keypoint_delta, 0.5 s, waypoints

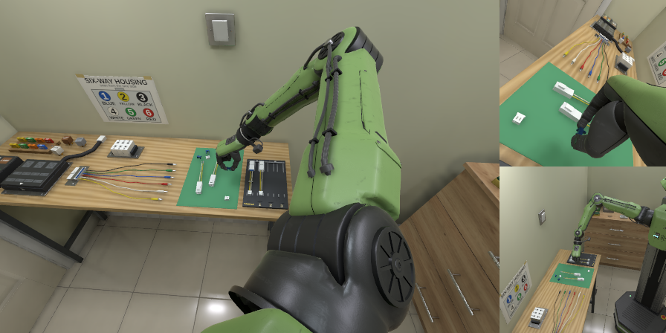R -76 568 505, -1 100 -1, -100 -1 7, 4, tips 16 33 124, 16 59 125, 7 45 63, -10 43 55. Head -55 48. Camera 1443, 0 74 67, 100 0 0

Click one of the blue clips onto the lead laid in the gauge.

R501475498497499502506499502t501510497i501490497m500500500r500500501
